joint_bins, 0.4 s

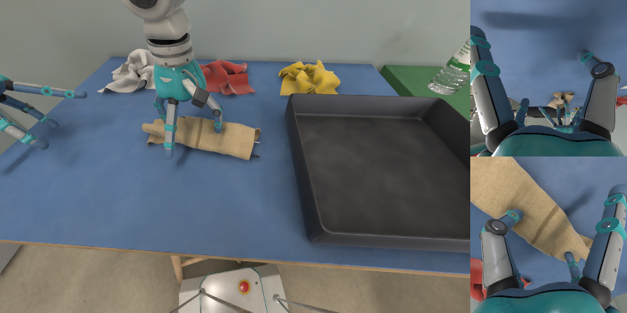R joints 78 7 -87 63 82 -74 5, 442 36 31, -2 -1 -100, 38 93 -2, 93, tips 0 -56 124, 94 0 110, 0 51 124, -94 0 111. L joints 51 64 -68 87 -73 62 54, 442 300 46, -10 -45 -89, 83 45 -33, 109, tips 0 62 123, 96 0 108, 0 -61 123, -94 0 111. Torso joints 491. Base. Head -9 52. Camera 151 -11 278, 61 -9 -79, -15 -99 0

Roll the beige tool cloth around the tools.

128 128 129 122 129 128 122 158 128 130 127 123 128 131 128 128 127 132 128 131 128 128 128 128 128 128 128 222 128 128 128 128 128 128 128 128 128 128 128 128 128 128 128 128 128 128
